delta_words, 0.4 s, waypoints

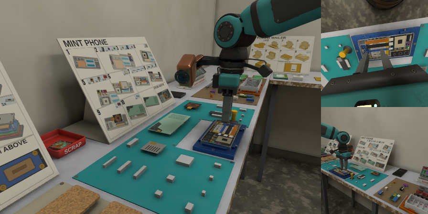R 189 218 592, 0 100 0, -38 0 -92, 33. Camera 275, 0 31 95, 100 0 0

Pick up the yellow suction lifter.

R right 49 up 1 away 83 ccw 24
